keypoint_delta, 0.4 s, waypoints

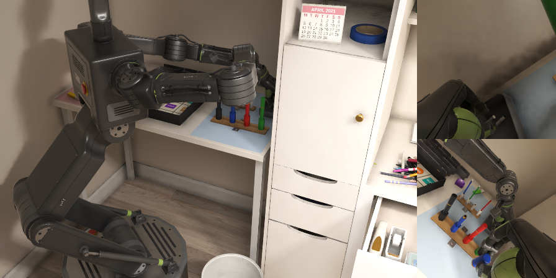R 119 807 1513, -1 100 0, 27 0 96, 7, tips 16 36 123, 23 58 125, 6 58 125, -10 43 56, -22 42 51. L 264 973 1724, 4 99 15, -96 0 29, 0, tips 15 -39 125, 16 -56 125, 7 -44 67, -10 -42 59, -21 -41 54. Base. Camera 1006, 0 55 84, 100 0 0

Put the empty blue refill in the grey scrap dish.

R500500500502500507498500493t501509497i499495498m500495498r500500500l500500500 L499506497500500501500500501t501495499i501505499m500500501r500500501l500500500 B500500500
